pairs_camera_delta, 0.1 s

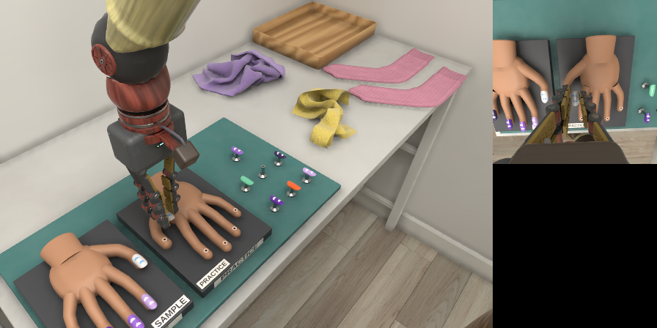R -132 70 624, -1 72 69, 67 -50 54, 16. Camera 586, 2 -73 -68

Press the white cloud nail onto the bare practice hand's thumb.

position x=-11 y=+7 z=-8 rotation rx=-0.2 ry=-0.3 rz=+0.3 grip=-16
